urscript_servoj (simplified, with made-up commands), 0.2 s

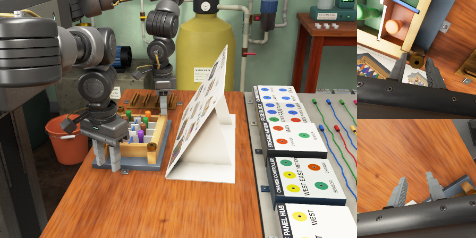R joints 103 31 -106 133 -75 2 120, 397 -199 122, 0 0 -100, -94 33 0, 38. L joints 102 31 -118 128 -66 -5 -156, 406 219 73, 0 0 -100, -34 94 0, 37. Torso joints 712. Base. Camera 761 -886 624, -24 86 -45, 97 26 -2
right: servoj([1.7943, 0.5347, -1.8499, 2.3183, -1.3166, 0.0291, 2.0992])
right: rq_move(166)
left: servoj([1.7811, 0.5436, -2.0613, 2.2411, -1.1601, -0.0857, -2.7288])
left: rq_move(169)
set_torso([0.712])
set_base([0.000, 0.000, 0.0000])

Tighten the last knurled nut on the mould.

right: servoj([1.8045, 0.5363, -1.8451, 2.3222, -1.3182, 0.0413, 2.1024])
left: servoj([1.7895, 0.5475, -2.0500, 2.2479, -1.1694, -0.0737, -2.2174])
set_torso([0.707])
set_base([0.000, 0.000, 0.0001])
